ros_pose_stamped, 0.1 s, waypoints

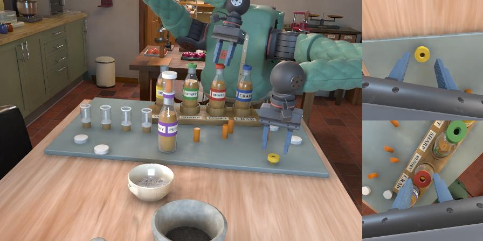R 544 50 1159, 29 -11 -95, -34 -94 0, 40. L 807 300 996, 0 0 -100, 0 -100 0, 49. Base. Camera 1735 361 1449, -86 -33 -40, -38 93 4
right_pose: {position: {x: 0.5441, y: 0.0497, z: 1.1594}, orientation: {x: 0.973, y: -0.173, z: 0.153, w: 0.028}}
right_gripper: {position: 0.0402}
left_pose: {position: {x: 0.8068, y: 0.3004, z: 0.9958}, orientation: {x: 1.000, y: -0.002, z: 0.000, w: 0.001}}
left_gripper: {position: 0.0493}
base: {forward: 0.0000, left: 0.0000, turn_left: 0.000}

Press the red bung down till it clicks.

right_pose: {position: {x: 0.5449, y: 0.0493, z: 1.1757}, orientation: {x: 0.976, y: -0.173, z: 0.127, w: 0.024}}
left_pose: {position: {x: 0.8071, y: 0.3011, z: 0.9960}, orientation: {x: 1.000, y: -0.005, z: 0.001, w: 0.001}}
